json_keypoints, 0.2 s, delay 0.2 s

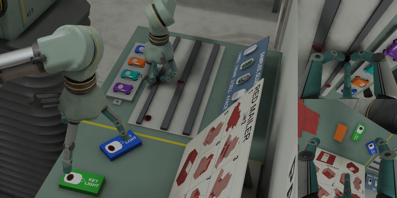R 464 -411 220, 0 0 -100, 0 100 0, 142, tips 0 -82 147, 71 41 147, -71 41 147. L 448 90 1, 1 0 -100, -43 -90 -1, 17, tips 0 17 133, 13 -8 133, -15 -8 133. Camera 821 -1009 946, -26 70 -66, 93 36 2
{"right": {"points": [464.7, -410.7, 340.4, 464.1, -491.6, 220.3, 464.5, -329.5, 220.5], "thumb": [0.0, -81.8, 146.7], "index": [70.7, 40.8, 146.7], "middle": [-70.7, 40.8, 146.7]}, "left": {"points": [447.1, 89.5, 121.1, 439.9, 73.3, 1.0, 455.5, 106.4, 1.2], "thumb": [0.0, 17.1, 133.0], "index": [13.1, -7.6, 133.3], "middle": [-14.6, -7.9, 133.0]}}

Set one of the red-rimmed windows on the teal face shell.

{"right": {"points": [464.8, -410.8, 340.3, 464.1, -491.7, 220.2, 464.5, -329.6, 220.4]}, "left": {"points": [447.1, 89.5, 121.1, 443.2, 80.3, 1.0, 452.3, 99.6, 1.2], "thumb": [0.0, 13.6, 130.5], "index": [6.8, -4.4, 128.9], "middle": [-8.7, -5.0, 128.7]}}
